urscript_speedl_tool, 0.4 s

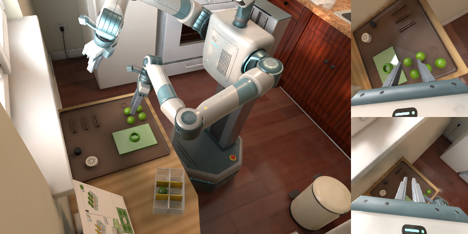R -255 678 815, -37 90 22, 50 -1 86, 17. L -107 951 861, -33 92 -21, -11 18 98, 54. Base. Camera 1041, 8 75 65, 99 -11 0

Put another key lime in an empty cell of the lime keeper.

speedl(in_tool([0.001, 0.000, 0.001, 0.00, 0.00, 0.00]), a=5) # right
rq_move(222) # right
speedl(in_tool([0.023, 0.073, -0.002, 0.01, -0.03, 0.09]), a=5) # left
rq_move(148) # left
set_base([0.000, 0.000, 0.000])
